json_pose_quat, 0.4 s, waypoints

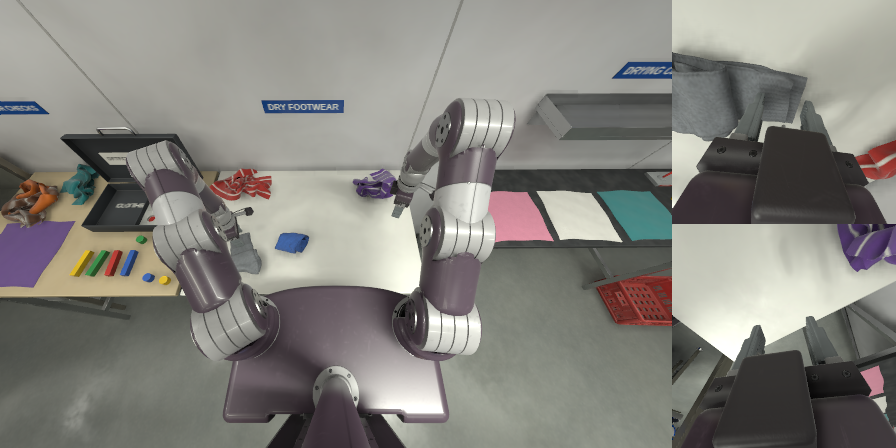R 470 -226 1013, 1 0 -100, 94 -35 1, 60. L 411 391 883, 2 1 -100, 95 32 3, 53. Base. Head 0 60. Camera 10 1 1690, 50 0 -87, 0 -100 0
{"right": {"position": [0.470, -0.226, 1.013], "rotation": [0.004, 0.820, 0.572, 0.004], "gripper": 0.060}, "left": {"position": [0.411, 0.391, 0.883], "rotation": [0.006, 0.582, 0.813, 0.011], "gripper": 0.053}, "base": [0.000, 0.000, 0.000], "head": [0.000, 1.048]}

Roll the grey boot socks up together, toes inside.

{"right": {"rotation": [0.003, 0.820, 0.572, 0.004]}, "left": {"position": [0.414, 0.393, 0.872], "rotation": [-0.018, 0.585, 0.810, -0.039]}}
